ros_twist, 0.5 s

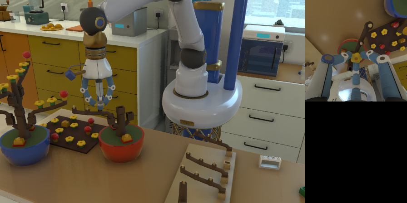R 532 -168 209, -1 0 -100, -79 -62 1, 23, tips 0 -20 146, 17 10 146, -16 9 146. Base. Camera 1198 289 585, -84 -35 -42, -39 92 1

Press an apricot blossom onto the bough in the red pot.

twist: {linear: {x: 0.002, y: -0.001, z: -0.027}, angular: {x: 0.00, y: 0.00, z: 0.00}}
gripper: {position: 0.008}
thumb: {thumb_x: 0.000, thumb_y: 0.003, thumb_z: -0.002}
index: {index_x: -0.002, index_y: -0.003, index_z: -0.002}
middle: {middle_x: 0.000, middle_y: 0.000, middle_z: 0.000}
cmd_vel: {linear: {x: 0.000, y: 0.000}, angular: {z: 0.000}}
